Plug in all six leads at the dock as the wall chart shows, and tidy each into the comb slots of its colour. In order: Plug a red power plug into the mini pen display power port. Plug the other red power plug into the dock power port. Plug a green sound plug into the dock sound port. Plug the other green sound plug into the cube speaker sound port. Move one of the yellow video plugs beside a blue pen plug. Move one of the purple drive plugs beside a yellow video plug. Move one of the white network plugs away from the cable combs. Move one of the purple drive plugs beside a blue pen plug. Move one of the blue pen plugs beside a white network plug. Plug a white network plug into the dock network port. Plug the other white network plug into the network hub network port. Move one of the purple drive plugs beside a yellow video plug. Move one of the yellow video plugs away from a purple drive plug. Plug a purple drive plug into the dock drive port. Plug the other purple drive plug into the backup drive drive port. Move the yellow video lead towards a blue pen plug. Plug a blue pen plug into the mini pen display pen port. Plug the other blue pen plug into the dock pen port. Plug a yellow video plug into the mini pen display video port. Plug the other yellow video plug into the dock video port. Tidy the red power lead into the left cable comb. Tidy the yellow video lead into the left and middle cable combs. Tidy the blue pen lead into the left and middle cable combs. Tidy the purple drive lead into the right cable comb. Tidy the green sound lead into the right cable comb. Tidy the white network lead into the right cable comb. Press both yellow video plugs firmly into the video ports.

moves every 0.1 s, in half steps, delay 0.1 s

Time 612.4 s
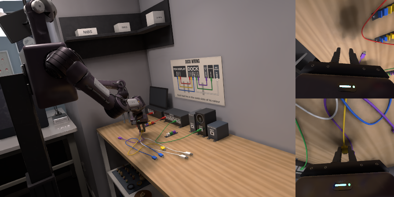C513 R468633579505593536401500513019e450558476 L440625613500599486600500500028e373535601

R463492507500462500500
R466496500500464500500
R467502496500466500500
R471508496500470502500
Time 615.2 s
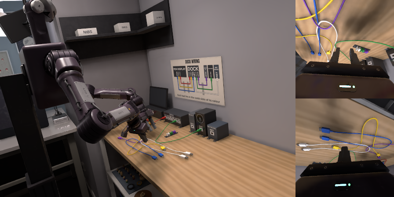C513 R477621507527590535421500561000e444554405 L489625555539586466565500576032e388551577

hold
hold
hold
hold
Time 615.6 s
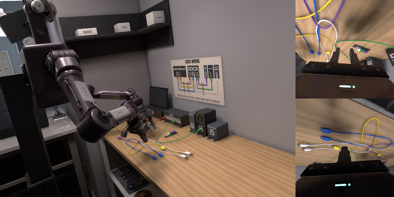C513 R477621508527590534421500561000e444554405 L489625555540585466565500576032e388551577

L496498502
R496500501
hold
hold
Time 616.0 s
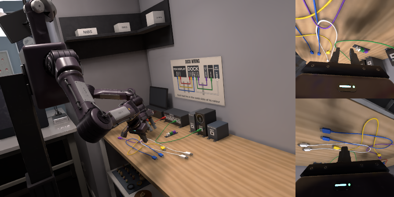C513 R477621508527590534421500561000e444554405 L489625555540585466565500576032e387551577

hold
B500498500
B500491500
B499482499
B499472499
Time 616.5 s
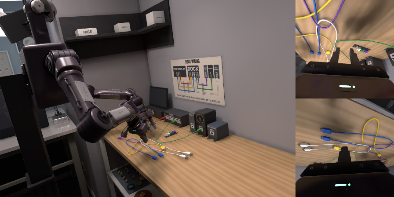C513 R477621507527590534421500561000e445554403 L490625555540585466565500576032e388551576

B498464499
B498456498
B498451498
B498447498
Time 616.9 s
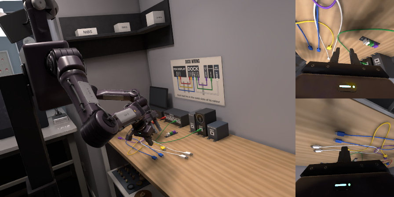C513 R486621493527590534421500562000e453554390 L498625541540585466565500576032e397551562

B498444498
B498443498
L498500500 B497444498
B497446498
